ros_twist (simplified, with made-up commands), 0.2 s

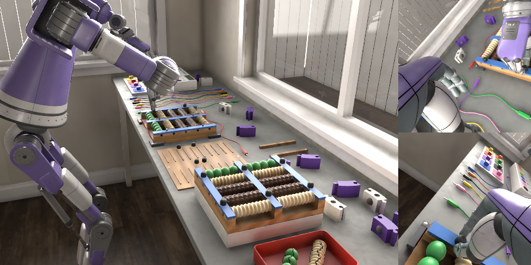R 357 185 58, 0 0 -100, 1 100 0, 5, tips 15 32 124, 16 59 126, 6 45 64, -10 43 56. L 350 358 196, 0 0 -100, -86 51 0, 61, tips 15 -9 124, 21 -85 125, 4 -85 125, -12 -85 122. Base. Camera 41 -1385 611, 29 87 -39, 95 -32 -1

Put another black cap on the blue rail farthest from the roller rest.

right_twist: {linear: {x: 0.000, y: 0.000, z: 0.000}, angular: {x: 0.00, y: 0.00, z: 0.00}}
right_gripper: {position: 0.006}
right_thumb: {thumb_x: -0.001, thumb_y: -0.014, thumb_z: 0.002}
right_index: {index_x: -0.001, index_y: 0.014, index_z: 0.001}
right_middle: {middle_x: 0.000, middle_y: 0.000, middle_z: 0.000}
right_ring: {ring_x: 0.000, ring_y: 0.000, ring_z: 0.000}
left_twist: {linear: {x: 0.000, y: 0.000, z: 0.000}, angular: {x: 0.00, y: 0.00, z: 0.00}}
left_gripper: {position: 0.061}
left_thumb: {thumb_x: 0.000, thumb_y: 0.000, thumb_z: 0.000}
left_index: {index_x: 0.000, index_y: 0.000, index_z: 0.000}
left_middle: {middle_x: 0.000, middle_y: 0.000, middle_z: 0.000}
left_ring: {ring_x: 0.000, ring_y: 0.000, ring_z: 0.000}
cmd_vel: {linear: {x: 0.000, y: 0.000}, angular: {z: 0.00}}
